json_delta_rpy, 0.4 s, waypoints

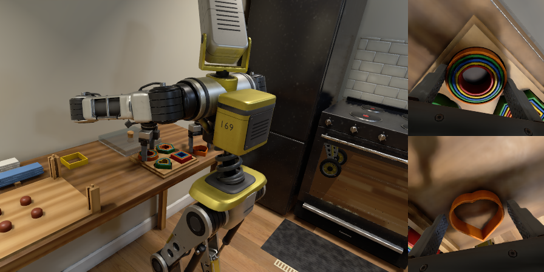R 277 -207 24, -10 3 -100, -27 -96 0, 90. L 363 35 34, -1 0 -100, 55 -84 0, 84. Base. Camera -483 687 588, 59 -71 -39, -74 -67 10

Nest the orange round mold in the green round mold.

{"right": {"position": {"x": -0.3, "y": -0.2, "z": -0.1}, "grip": 0.65}, "left": {"position": {"x": -0.1, "y": -0.1, "z": 0.1}, "rotation": {"roll": 0.0, "pitch": -0.1, "yaw": 0.0}, "grip": 0.90}, "base": {"forward": -0.1, "left": 0.0, "turn_left": 0.0}}
